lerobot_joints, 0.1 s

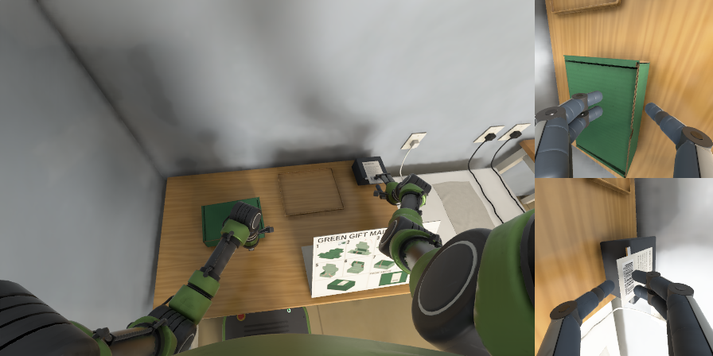R joints 42 25 42 9 -59 -47, 580 -547 86, 78 1 -62, 62 1 78, 24, tips 0 -21 145, 12 19 147, -12 20 146. L joints -33 -3 89 8 -97 36, 414 30 104, 44 2 -90, -90 -4 -44, 58, tips 0 38 145, 12 -37 146, -12 -37 147. Torso joints 833. Base. Camera 100 -9 1023, 51 -5 -86, -10 -99 0
{"right_j1.pos": 41.7, "right_j2.pos": 25.0, "right_j3.pos": 41.7, "right_j4.pos": 9.3, "right_j5.pos": -58.6, "right_j6.pos": -46.9, "right_grip.pos": 19, "right_thumb_x.pos": 0.0, "right_thumb_y.pos": -21.3, "right_thumb_z.pos": 145.2, "right_index_x.pos": 11.5, "right_index_y.pos": 19.2, "right_index_z.pos": 146.7, "right_middle_x.pos": -11.5, "right_middle_y.pos": 20.4, "right_middle_z.pos": 146.3, "left_j1.pos": -32.7, "left_j2.pos": -3.3, "left_j3.pos": 89.2, "left_j4.pos": 8.1, "left_j5.pos": -97.3, "left_j6.pos": 35.6, "left_grip.pos": 46, "left_thumb_x.pos": 0.0, "left_thumb_y.pos": 38.3, "left_thumb_z.pos": 145.4, "left_index_x.pos": 11.5, "left_index_y.pos": -37.3, "left_index_z.pos": 146.4, "left_middle_x.pos": -11.5, "left_middle_y.pos": -36.8, "left_middle_z.pos": 146.7, "t1.pos": 832.9, "forward.pos": 0.0, "left.pos": 0.0, "turn_left.pos": 0.0}

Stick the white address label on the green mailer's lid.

{"right_j1.pos": 41.3, "right_j2.pos": 27.3, "right_j3.pos": 37.7, "right_j4.pos": 9.4, "right_j5.pos": -56.9, "right_j6.pos": -46.7, "right_grip.pos": 13, "right_thumb_x.pos": 0.0, "right_thumb_y.pos": -17.3, "right_thumb_z.pos": 145.2, "right_index_x.pos": 11.5, "right_index_y.pos": 14.7, "right_index_z.pos": 145.9, "right_middle_x.pos": -11.5, "right_middle_y.pos": 16.4, "right_middle_z.pos": 146.3, "left_j1.pos": -32.7, "left_j2.pos": -3.3, "left_j3.pos": 89.2, "left_j4.pos": 8.1, "left_j5.pos": -97.3, "left_j6.pos": 35.6, "left_grip.pos": 46, "left_thumb_x.pos": 0.0, "left_thumb_y.pos": 38.9, "left_thumb_z.pos": 145.7, "left_index_x.pos": 11.5, "left_index_y.pos": -37.1, "left_index_z.pos": 146.3, "left_middle_x.pos": -11.5, "left_middle_y.pos": -37.2, "left_middle_z.pos": 146.7, "t1.pos": 832.9, "forward.pos": 0.0, "left.pos": 0.0, "turn_left.pos": 0.0}
